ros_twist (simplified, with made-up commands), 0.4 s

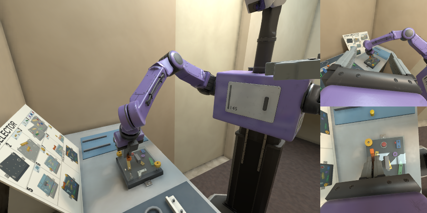R 600 -245 80, -6 -46 -89, -99 12 1, 9. L 446 145 401, 39 -92 -9, -92 -39 -3, 94. Base. Camera 822 230 429, -61 -73 -31, -76 65 -2

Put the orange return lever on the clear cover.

right_twist: {linear: {x: 0.035, y: 0.086, z: -0.017}, angular: {x: 0.01, y: 0.00, z: -0.13}}
right_gripper: {position: 0.000}
left_twist: {linear: {x: 0.000, y: 0.000, z: 0.000}, angular: {x: 0.00, y: 0.00, z: 0.00}}
left_gripper: {position: 0.094}
cmd_vel: {linear: {x: 0.000, y: 0.000}, angular: {z: 0.000}}
